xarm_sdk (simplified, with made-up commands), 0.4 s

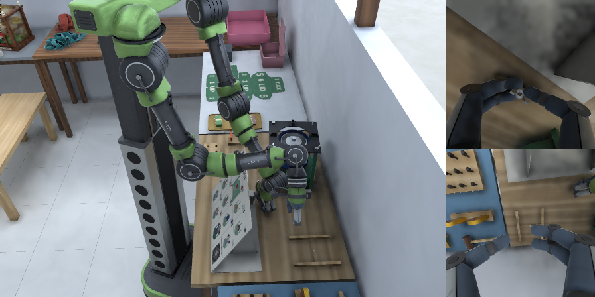R 537 -170 262, 0 0 -100, -37 93 0, 30, tips 0 -24 129, 12 23 131, -12 23 131. L 372 51 4, 0 0 -100, -79 61 0, 5, tips 0 13 128, 12 -6 129, -12 -14 130. Base. Camera 663 -1054 1327, -30 70 -65, 93 36 -4
right.set_servo_cartesian([536.9, -169.8, 261.5, 180.0, -0.2, -158.2])
right.set_gripper_position(202)
right.move_thumb(0.0, -23.9, 129.4)
right.move_index(11.5, 23.0, 130.8)
right.move_middle(-11.5, 23.3, 130.7)
left.set_servo_cartesian([371.6, 50.5, 3.5, 179.7, 0.1, -127.6])
left.set_gripper_position(36)
left.move_thumb(0.0, 12.7, 127.7)
left.move_index(11.5, -5.6, 129.0)
left.move_middle(-11.5, -13.8, 130.2)
base.move(0.0, 0.0, 0.0)

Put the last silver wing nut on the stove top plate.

right.set_servo_cartesian([536.2, -169.7, 261.9, 180.0, -0.1, -158.2])
right.set_gripper_position(203)
right.move_thumb(0.0, -23.8, 129.4)
right.move_index(11.5, 23.6, 130.5)
right.move_middle(-11.5, 23.6, 130.7)
left.set_servo_cartesian([371.5, 50.3, 23.5, 179.8, 0.1, -127.7])
left.set_gripper_position(0)
left.move_thumb(0.0, 11.0, 127.7)
left.move_index(11.5, -5.3, 128.7)
left.move_middle(-11.5, -9.9, 129.2)
base.move(-0.1, -0.1, 0.0)
